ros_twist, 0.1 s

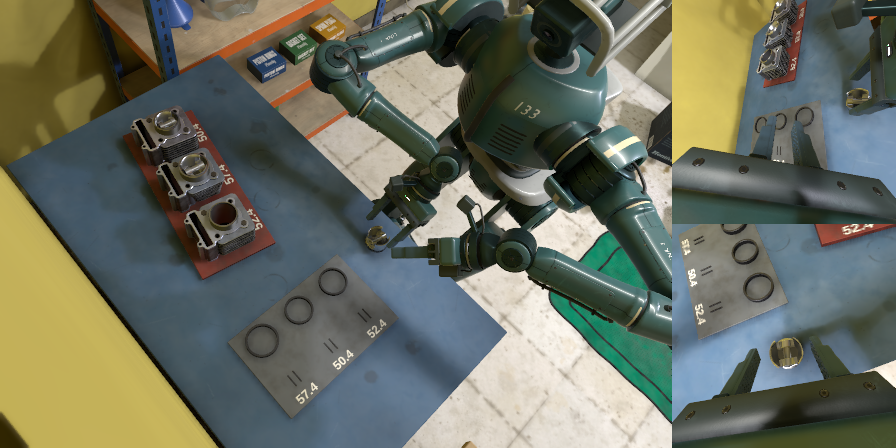R 360 40 866, 57 3 -82, 4 -100 -1, 70. L 420 146 1003, 58 -58 -57, -70 0 -71, 22. Base. Camera 834 380 1866, -34 -35 -87, -85 51 13

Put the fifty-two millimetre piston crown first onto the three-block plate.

right_twist: {linear: {x: 0.015, y: -0.002, z: -0.092}, angular: {x: 0.00, y: 0.00, z: 0.00}}
right_gripper: {position: 0.070}
left_twist: {linear: {x: 0.000, y: 0.000, z: 0.000}, angular: {x: 0.00, y: 0.00, z: 0.00}}
left_gripper: {position: 0.022}
cmd_vel: {linear: {x: 0.000, y: 0.000}, angular: {z: 0.00}}
